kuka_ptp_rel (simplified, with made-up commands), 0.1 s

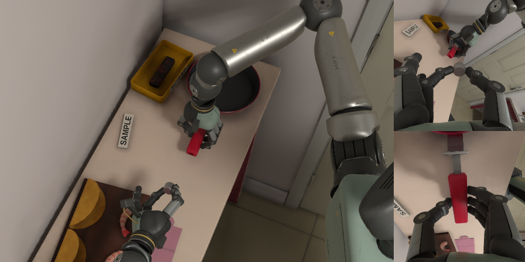R joints -25 111 16 119 -71 12 -33, 409 -445 925, 1 0 -100, -95 31 0, 24, tips 0 -21 145, 23 21 146, 0 21 146, -23 21 146. L joints 52 3 -39 77 -75 12 167, 483 -220 1027, -31 -92 -24, -76 9 65, 21, tips 0 20 144, 23 -78 145, 0 -18 146, -23 -78 145. Torso joints 693. Base. Camera 487 479 2426, -4 -53 -85, -100 -3 7

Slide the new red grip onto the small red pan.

R: PTP_REL {A1 2.04, A2 -0.33, A3 -2.05, A4 -0.37, A5 -0.19, A6 0.17, A7 -1.19}
R: GRIP(9.6)
L: PTP_REL {A1 0.22, A2 -0.22, A3 -0.02, A4 -0.13, A5 0.04, A6 -0.08, A7 0.17}
L: GRIP(6.2)
SET_torso({t1 -1.8})
